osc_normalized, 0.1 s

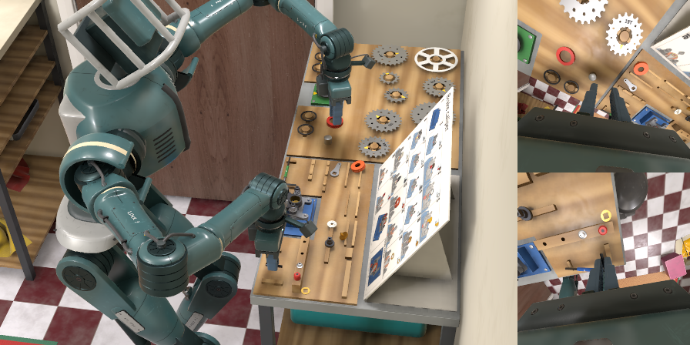R 382 -207 62, 1 0 -100, -1 -100 0, 5. L 466 242 112, -1 -1 -100, 33 -94 0, 24. Base. Camera 630 -1411 1428, -16 73 -67, 98 17 -5

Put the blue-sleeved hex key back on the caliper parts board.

[-0.001, -0.014, -0.054, 0.000, 0.000, 0.000, 0.88, 0.000, 0.000, 0.000, 0.000, 0.000, 0.000, 0.57, 0.000, 0.000, 0.000]
